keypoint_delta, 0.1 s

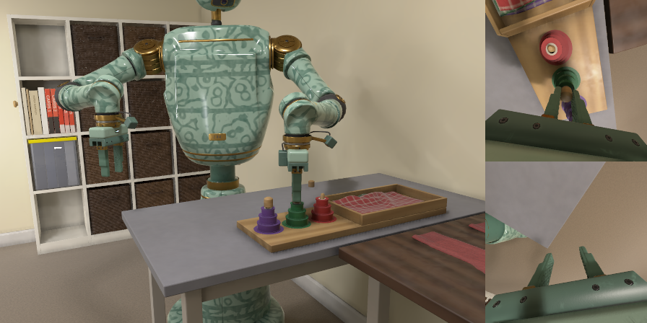R -361 228 1068, -1 100 0, -29 0 -96, 50. L 128 281 963, -1 100 0, -8 0 -100, 21. Base. Camera 1155, 0 20 98, 100 2 0

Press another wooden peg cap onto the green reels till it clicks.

R500500499501500500501501500 L500508500502500522498500481 B500500500
